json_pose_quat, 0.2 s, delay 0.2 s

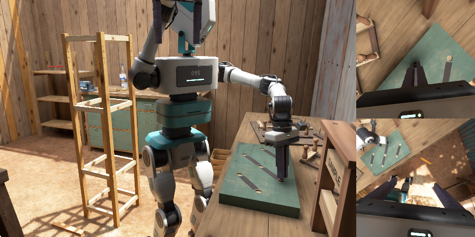R 405 -241 544, 0 0 -100, 0 -100 0, 128. L 611 77 70, 13 0 -99, 0 -100 0, 9. Base. Camera 1126 -659 515, -83 48 -27, 50 87 -1
{"right": {"position": [0.405, -0.241, 0.544], "rotation": [0.000, 1.000, 0.000, 0.000], "gripper": 0.128}, "left": {"position": [0.611, 0.077, 0.070], "rotation": [0.001, -0.998, 0.000, -0.066], "gripper": 0.009}, "base": [0.000, 0.000, 0.000]}

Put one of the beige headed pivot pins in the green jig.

{"left": {"position": [0.610, 0.077, 0.064], "rotation": [-0.001, -0.992, 0.000, -0.126], "gripper": 0.000}}
